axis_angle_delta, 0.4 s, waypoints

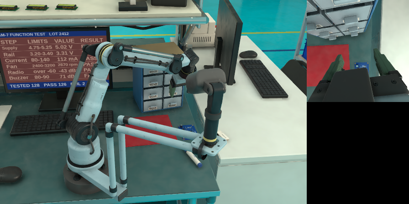R 496 -40 149, 30 33 -90, 83 -56 7, 80. Camera -515 -693 827, 67 53 -52, 63 -78 2

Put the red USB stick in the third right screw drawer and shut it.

done
